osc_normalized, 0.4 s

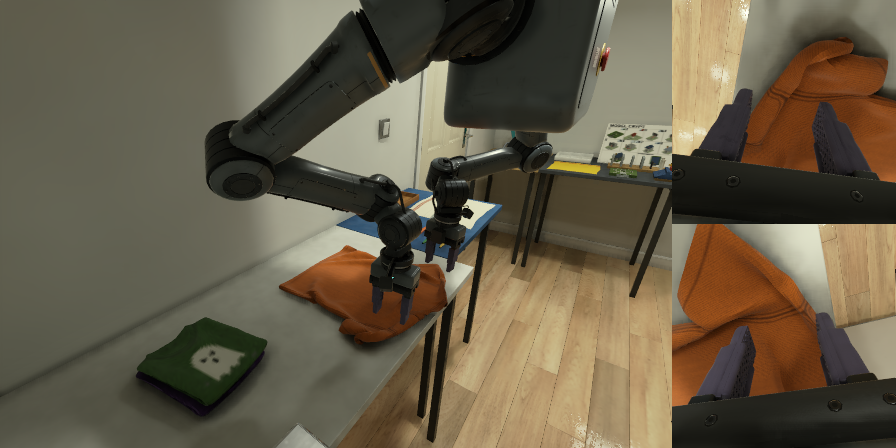R 162 -150 918, 5 0 -100, -99 12 -5, 55. L 162 123 917, 5 0 -100, 99 12 5, 55. Base. Camera -129 660 1393, 59 -71 -40, -78 -63 -3

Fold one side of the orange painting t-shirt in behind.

[0.009, -0.049, 0.116, 0.014, 0.002, -0.276, -0.18, 0.008, 0.051, 0.112, -0.004, 0.017, 0.277, -0.18, 0.000, 0.000, 0.000]
